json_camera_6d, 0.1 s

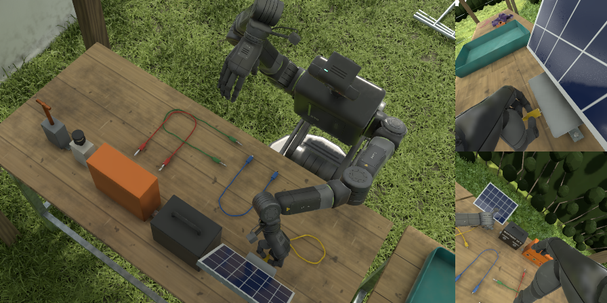R 45 -191 1368, -6 51 86, -57 69 -45, 96, tips 15 -12 123, 21 106 124, 4 106 125, -13 107 122, -28 104 102. L 122 345 1528, -34 57 75, -79 -61 10, 2, tips 18 -35 106, 18 -57 109, 6 -45 62, -10 -43 56, -22 -42 51. Base. Camera 1527, 6 -51 -86
{"right": {"position": [0.045, -0.191, 1.368], "rotation": [0.820, 0.515, -0.250, -0.570, 0.690, -0.446], "gripper": 0.096, "thumb": [0.015, -0.012, 0.123], "index": [0.021, 0.106, 0.124], "middle": [0.004, 0.106, 0.125], "ring": [-0.013, 0.107, 0.122], "little": [-0.028, 0.104, 0.102]}, "left": {"position": [0.122, 0.345, 1.528], "rotation": [-0.512, 0.554, -0.657, -0.789, -0.606, 0.103], "gripper": 0.002, "thumb": [0.018, -0.035, 0.106], "index": [0.018, -0.057, 0.109], "middle": [0.006, -0.045, 0.062], "ring": [-0.010, -0.043, 0.056], "little": [-0.022, -0.042, 0.051]}, "base": [0.000, 0.000, 0.000]}

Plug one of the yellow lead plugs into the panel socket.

{"right": {"position": [0.045, -0.191, 1.368], "rotation": [0.820, 0.515, -0.250, -0.570, 0.691, -0.445], "gripper": 0.096, "thumb": [0.015, -0.012, 0.123], "index": [0.021, 0.106, 0.124], "middle": [0.004, 0.106, 0.125], "ring": [-0.013, 0.107, 0.122], "little": [-0.028, 0.104, 0.102]}, "left": {"position": [0.117, 0.349, 1.524], "rotation": [-0.510, 0.548, -0.663, -0.788, -0.606, 0.105], "gripper": 0.000, "thumb": [0.020, -0.057, 0.091], "index": [0.025, -0.034, 0.089], "middle": [0.006, -0.046, 0.062], "ring": [-0.010, -0.044, 0.055], "little": [-0.022, -0.042, 0.051]}, "base": [0.000, 0.000, 0.000]}
